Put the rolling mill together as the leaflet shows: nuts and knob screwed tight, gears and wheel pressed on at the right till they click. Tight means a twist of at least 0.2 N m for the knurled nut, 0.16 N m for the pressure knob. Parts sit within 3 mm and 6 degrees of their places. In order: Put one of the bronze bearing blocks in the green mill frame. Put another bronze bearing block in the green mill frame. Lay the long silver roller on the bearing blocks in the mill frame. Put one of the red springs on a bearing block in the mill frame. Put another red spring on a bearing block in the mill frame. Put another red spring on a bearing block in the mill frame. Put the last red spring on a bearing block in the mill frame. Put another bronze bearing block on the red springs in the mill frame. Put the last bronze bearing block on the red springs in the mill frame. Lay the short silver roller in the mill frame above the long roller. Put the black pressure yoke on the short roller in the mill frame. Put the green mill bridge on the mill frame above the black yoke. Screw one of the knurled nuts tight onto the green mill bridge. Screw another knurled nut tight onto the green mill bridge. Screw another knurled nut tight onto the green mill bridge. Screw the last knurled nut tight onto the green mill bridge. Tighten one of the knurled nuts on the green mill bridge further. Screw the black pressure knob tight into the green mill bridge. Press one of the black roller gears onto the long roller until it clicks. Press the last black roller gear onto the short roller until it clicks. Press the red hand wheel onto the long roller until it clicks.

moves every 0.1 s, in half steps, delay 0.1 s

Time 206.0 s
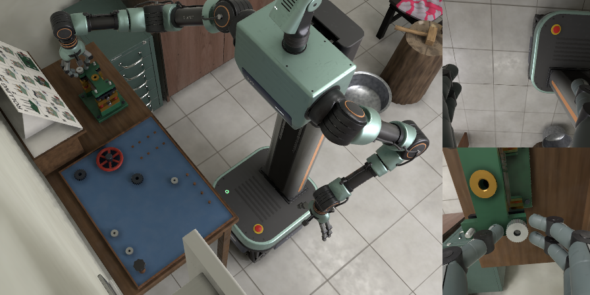C562 R379866520501600500424501435029t500476646i512522646m488523647e455821541 L597933399500600500438500579126t500575645i512426647m488426647e654828429

R500498500498386500500
R500498500500386500500
R502498500500386500500
R502498498500384500500
R502498498500384500500
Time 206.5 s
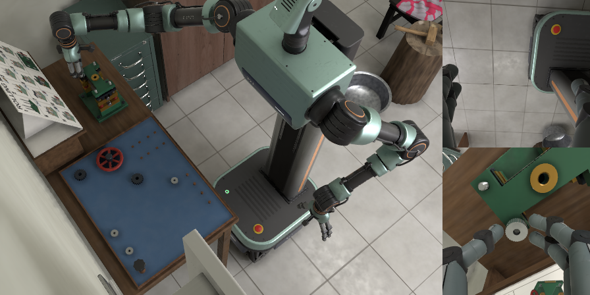C562 R379867520501600500520500402029t500476646i512522646m488523647e454820541 L597933399500600500438500579126t500575645i512426647m488426647e654828429

R502498498498386500500
R500498500498384500500t500502500i500499500m500497500
R500496500500386502500t500505500i500496500m500494500
R502496498500384502500t500505500
R502496498500414500500t500504500i500496500
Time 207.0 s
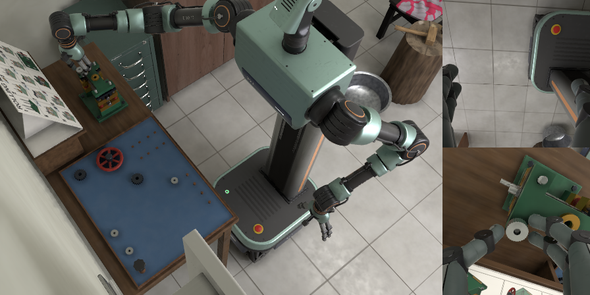C562 R379867520501600500595499470026t500478646i512522646m488520647e454821540 L597933399500600500438500579126t500575645i512426647m488426647e654828429

R502498498500458500500t500502499i500499500m500497499
Rt500506498i500496499m500495498
Rt500509496i500495498m500493497
Rt500508497m500495498
R504496500500530500500i500495498
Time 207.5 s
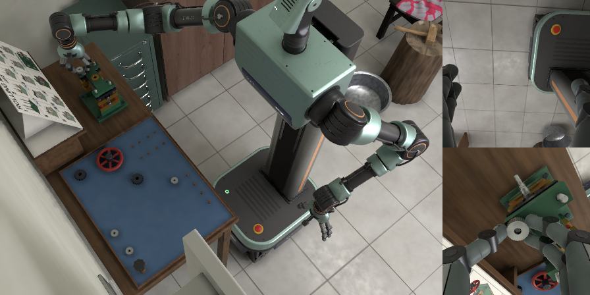C562 R378867520501600500600499509017t500482645i512518646m488515646e454821540 L597933399500600500438500579126t500575645i512426647m488426647e654828429

R504496500500576500500t500508497m500495498
R504496502500604500500t500509497i500494498m500494498
R504496502500614500500t500510496m500493498
R506496501500616500500i500493498
R506496501502618500500
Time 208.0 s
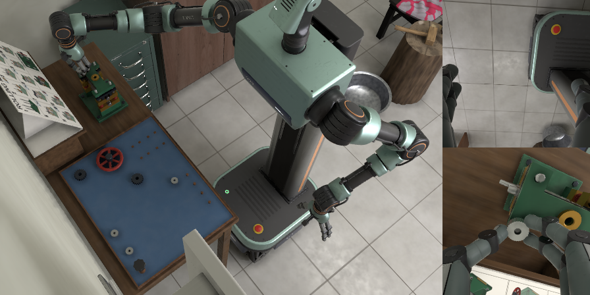C562 R378867520501600500584499445016t500483645i512517646m488515646e454820540 L597933399500600500438500579126t500575645i512426647m488426647e654828429

R506496499502616500500i500494498
R506496499500616500500
R506496499500616500500
R506496497500616500500
R506496497500616500500t500509497i500495499m500494498
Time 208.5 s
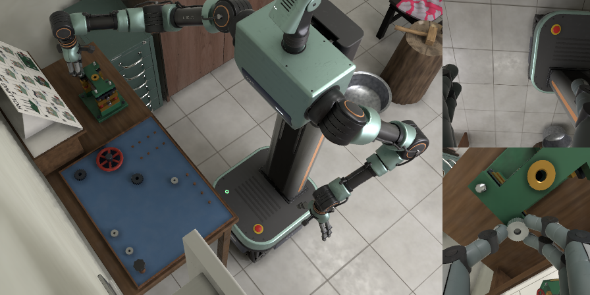C562 R379867520501600500481500402016t500482645i512517646m488515646e454820541 L597933399500600500438500579126t500575645i512426647m488426647e654828429

R506496497500616500500
R507496495500616500500
R505496494500614500500
R505496494500614500500t500508497i500495498m500495498
R503496494500616500500
